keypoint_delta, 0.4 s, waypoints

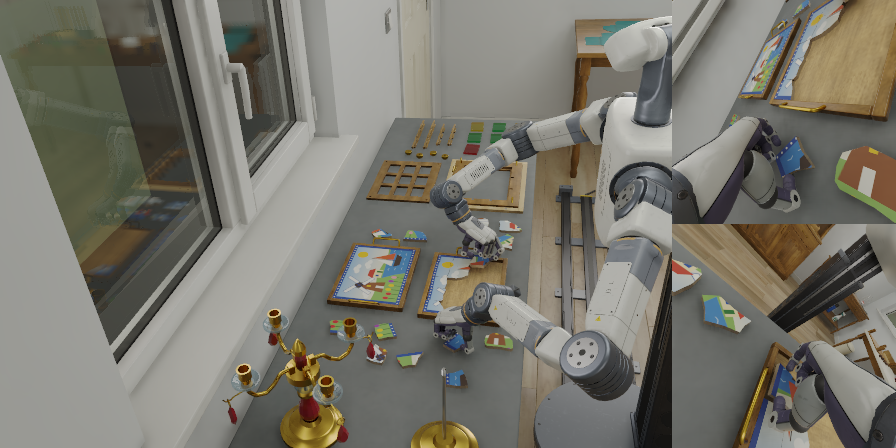R 310 1103 1510, -6 99 -14, 92 0 -40, 25, tips 17 19 107, 16 75 108, 6 44 63, -10 42 56, -22 42 51. L 181 1120 1193, -13 99 -10, 61 1 -79, 29, tips 16 -16 107, 16 -77 108, 6 -43 74, -10 -40 66, -22 -39 60. Base. Camera 1126, -5 53 85, 100 9 0

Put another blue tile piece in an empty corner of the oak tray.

R499502501514499494487499506t501511496i502487496m500500500r500499500l500500500 L500501500498499502507500490t500495500i501505500m500500500r500499500l500500500 B500500500
